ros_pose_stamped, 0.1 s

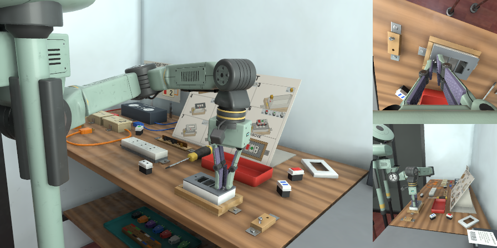R 400 -379 62, 0 1 -100, 13 99 1, 8. Base. Camera -281 -521 384, 91 33 -27, 35 -94 4
pose: {position: {x: 0.4003, y: -0.3785, z: 0.0618}, orientation: {x: -0.067, y: -0.998, z: -0.003, w: 0.002}}
gripper: {position: 0.0078}
base: {forward: 0.0000, left: 0.0000, turn_left: 0.000}

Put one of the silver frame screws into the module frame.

pose: {position: {x: 0.3996, y: -0.3808, z: 0.0619}, orientation: {x: -0.318, y: -0.948, z: -0.003, w: 0.001}}
gripper: {position: 0.0065}
base: {forward: 0.0000, left: 0.0002, turn_left: 0.000}
